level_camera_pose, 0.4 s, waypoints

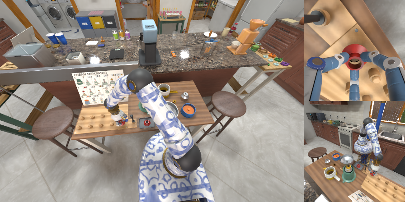R -247 751 345, 1 100 -1, -89 0 -46, 25, tips 0 -19 146, 18 11 146, -19 11 146. Base. Head -6 54. Camera 800, 0 81 59, 100 0 0
R438688336501600499411500454025t500500500i500500500m500500500 B500500500 E500500

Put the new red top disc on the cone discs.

R443663341500600499416500446011t500514494i485491492m517490491
